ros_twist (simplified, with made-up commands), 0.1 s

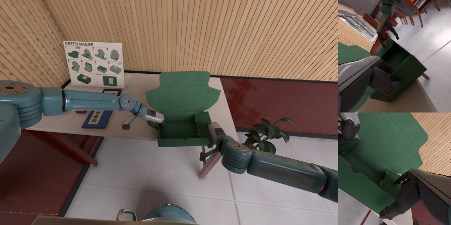R 455 -165 853, 32 0 -95, 95 1 32, 57, tips 15 -4 124, 16 93 127, 6 43 74. L 501 73 830, 8 -10 -99, -8 99 -11, 0, tips 16 -37 122, 19 -56 123, 7 -46 60. Base. Head 3 49. Camera 146 4 1357, 66 3 -75, 5 -100 0

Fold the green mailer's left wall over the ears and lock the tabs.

right_twist: {linear: {x: 0.004, y: -0.027, z: 0.002}, angular: {x: 0.08, y: 0.00, z: 0.71}}
right_gripper: {position: 0.056}
right_thumb: {thumb_x: 0.000, thumb_y: 0.000, thumb_z: 0.000}
right_index: {index_x: 0.003, index_y: 0.019, index_z: -0.009}
right_middle: {middle_x: 0.000, middle_y: 0.000, middle_z: 0.000}
left_twist: {linear: {x: 0.000, y: 0.000, z: 0.000}, angular: {x: 0.00, y: 0.00, z: 0.00}}
left_gripper: {position: 0.000}
left_thumb: {thumb_x: 0.002, thumb_y: 0.012, thumb_z: 0.011}
left_index: {index_x: 0.000, index_y: 0.000, index_z: 0.000}
left_middle: {middle_x: 0.000, middle_y: 0.000, middle_z: 0.000}
cmd_vel: {linear: {x: 0.000, y: 0.000}, angular: {z: 0.00}}
head: {pan: 0.00, tilt: 0.00}
